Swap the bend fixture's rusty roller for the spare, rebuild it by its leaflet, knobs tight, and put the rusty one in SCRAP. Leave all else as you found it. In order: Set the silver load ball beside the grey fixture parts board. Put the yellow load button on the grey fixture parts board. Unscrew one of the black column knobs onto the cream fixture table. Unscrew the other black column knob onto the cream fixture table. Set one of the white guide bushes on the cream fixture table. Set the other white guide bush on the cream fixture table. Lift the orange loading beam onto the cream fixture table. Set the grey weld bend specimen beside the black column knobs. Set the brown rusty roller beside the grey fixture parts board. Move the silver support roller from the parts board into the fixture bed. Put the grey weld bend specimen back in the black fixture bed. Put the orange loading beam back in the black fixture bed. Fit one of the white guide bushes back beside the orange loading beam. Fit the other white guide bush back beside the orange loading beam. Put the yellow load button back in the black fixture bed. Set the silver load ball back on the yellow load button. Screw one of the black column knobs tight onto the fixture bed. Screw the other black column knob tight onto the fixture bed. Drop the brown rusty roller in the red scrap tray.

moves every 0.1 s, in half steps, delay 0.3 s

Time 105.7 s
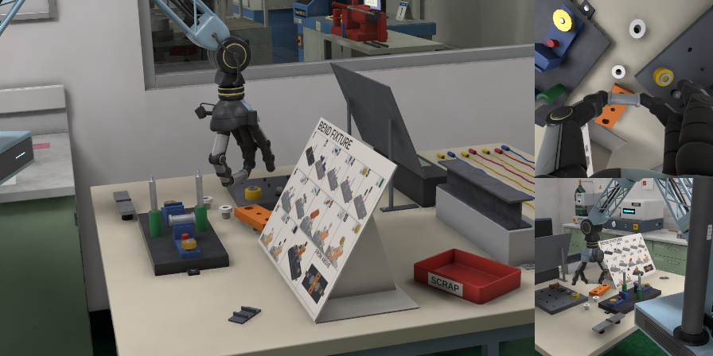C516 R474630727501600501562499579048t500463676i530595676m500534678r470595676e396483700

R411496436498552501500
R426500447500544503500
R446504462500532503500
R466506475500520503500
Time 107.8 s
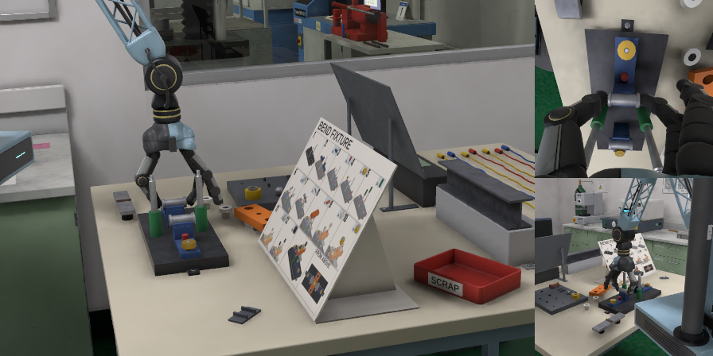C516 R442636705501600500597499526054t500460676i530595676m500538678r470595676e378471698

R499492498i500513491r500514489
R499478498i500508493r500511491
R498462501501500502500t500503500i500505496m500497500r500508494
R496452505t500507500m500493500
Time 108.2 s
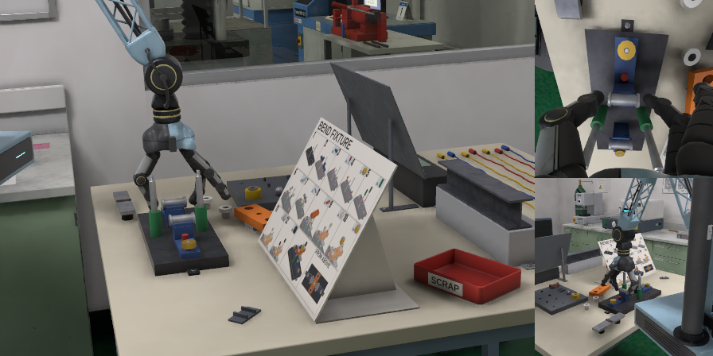C516 R442636705501600500597499526067t500454676i530618662m500544678r470614665e378471698

R485456518507500503500t500510500m500490500
R463474538515500504500t500502500i500499501m500497500
R441494556522500507500t500507499i500497503m500489498r500497503
R427512573527498508500t500502500i500499500m500498500r500499500
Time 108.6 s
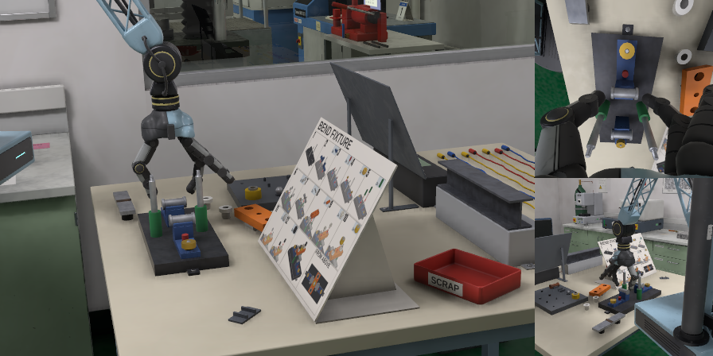C516 R442628705500600501597500526060t500457676i530625656m500541678r470625657e373468698

R418524582532498507500m500498500r500500499
R417534583533498509500t500508499i500499501m500491499r500499501
R420538578531500510500t500502500i500502499m500500501r500502498
R429540572529500509500t500505499i500499501m500493499r500499501
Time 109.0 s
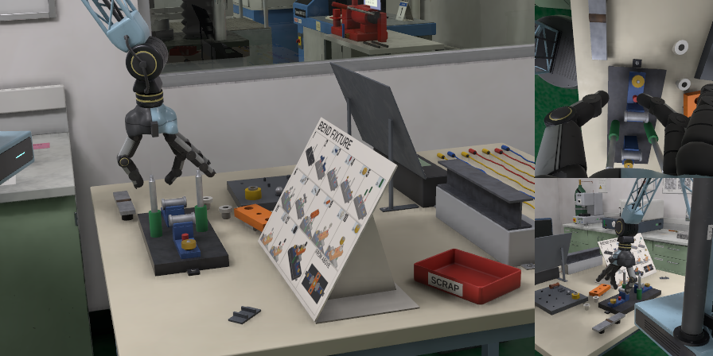C516 R429628718496599516596500527047t500462676i530623659m500533677r470623659e367465695

R441536559525500507500t500498501i500501499m500505501r500500499
R459530539518500505500
R478522521511500502500i500505496r500503497
R490512510t500499500m500502500
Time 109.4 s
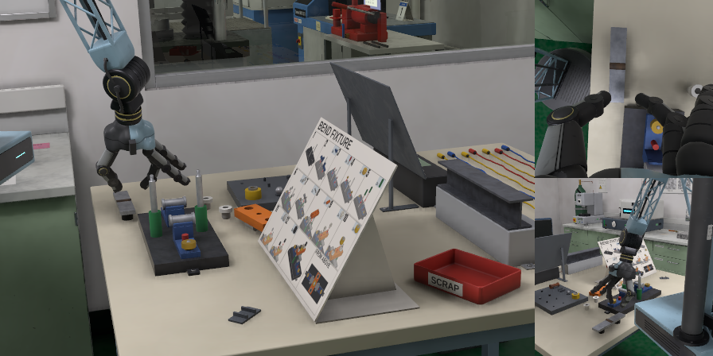C516 R413636734490593535596500527039t500466675i530622659m500529677r470620661e371468688

Ri500502498r500503497
Rr500506494
hold
R500506503
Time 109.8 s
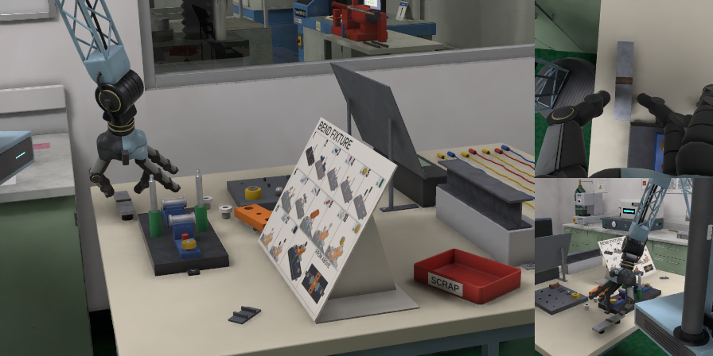C516 R409639739489591541596499527046t500464676i530625657m500533678r470618663e377472681

R497520507
R496532512
R494540516500498500500
R493538515t500503500m500497500
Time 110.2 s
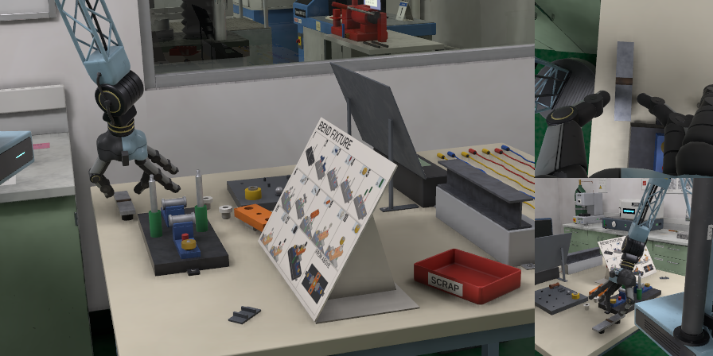C516 R409640739489590541596499527046t500464676i530625656m500533678r470619662e377472681

R494530512t500505500m500495500
R497520507
R498508504t500505500m500495500
Rt500505500m500495500
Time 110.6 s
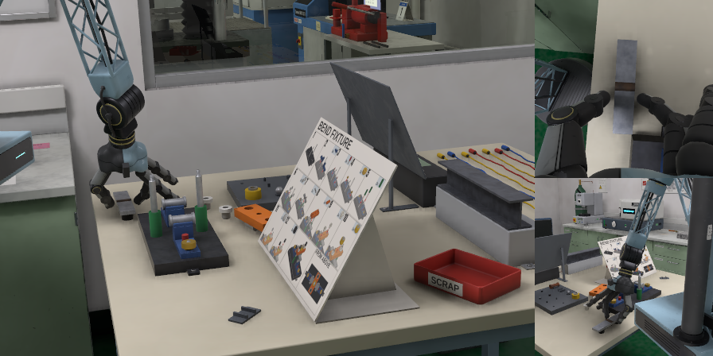C516 R408648742488590541596500528044t500465676i530625656m500532678r470619662e386478679

Rt500505500m500495500
Rt500505500m500501500
Rt500511497i500497503m500482494r500504496
Rt500523491i500493506m500462483r500501499
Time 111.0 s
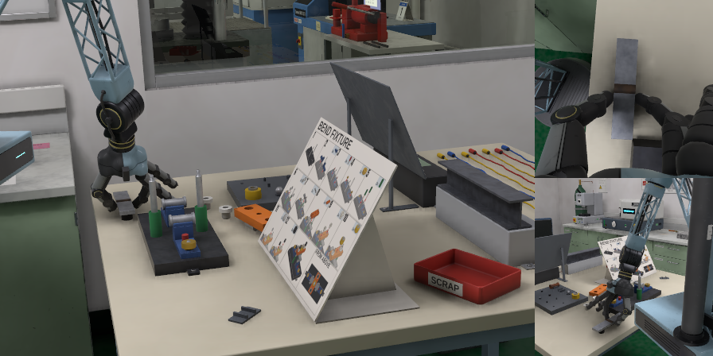C516 R407650743488590541596499528034t500471676i530625656m500528678r470619662e389481678

Rt500534483i500493506m500446469r500497502
R500500500i500493506m500448470r500495504
Rt500535483i500492506m500448469r500495504
Ri500492506r500497502
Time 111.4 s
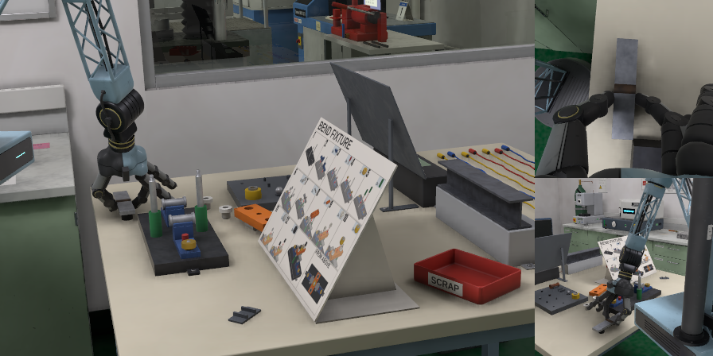C516 R407650743488590541596499528029t500473676i530621660m500526678r470617664e389481678

R500492500i500492506r500498501
R500480500i500492505m500447469r500498501
R504460495r500497502
R512438482i500497502r500495503
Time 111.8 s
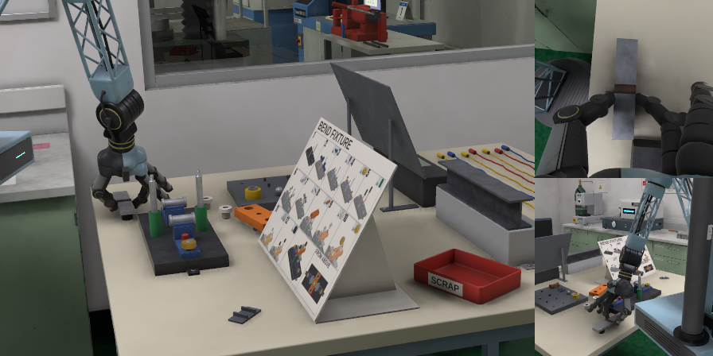C516 R407650743488590541596499528028t500474675i530612667m500526678r470610669e389481678

R525422463i500496502
R541412437
R555414418501502502500i500497501r500497501
R562424407i500497502r500497501
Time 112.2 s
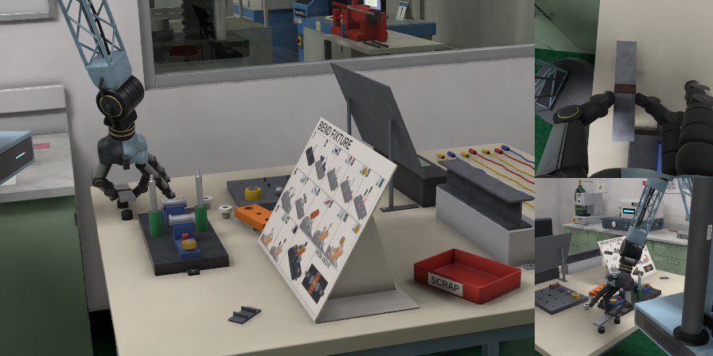C516 R409640740489591541596499528028t500474675i530606671m500526678r470606671e381475681

R565432405i500496502r500497502
R567438404500502500500r500495502
R567440401i500498501
R568444398500502500500i500498500r500498501
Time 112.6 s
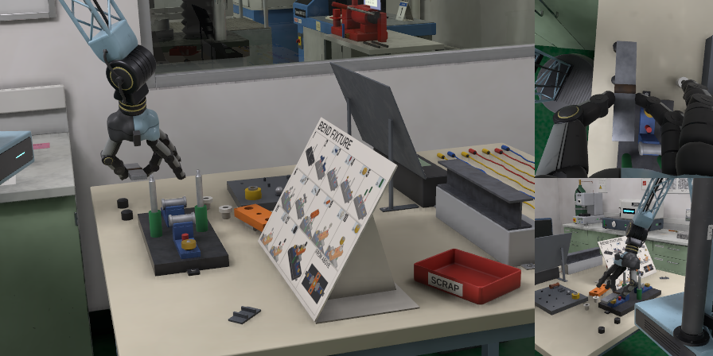C516 R420624724489590541596500528028t500474675i530602674m500526678r470601673e365466682

R568450398r500497501
R567454401501502502500
R562462410i500498501
R552474424500502500500
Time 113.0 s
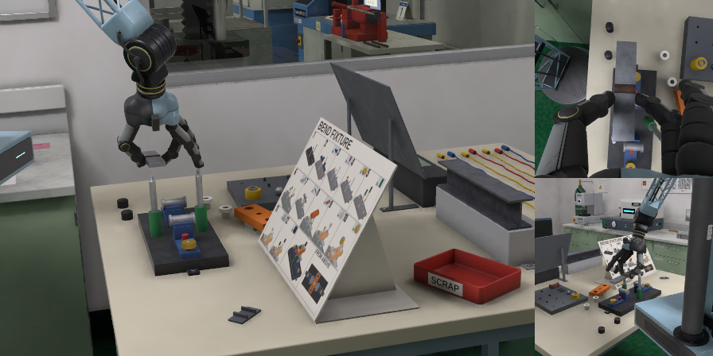C516 R434612703489591541596499526028t500474675i530597675m500526678r470598675e361466678

R535498449
R516530477
R504564495
R500588500
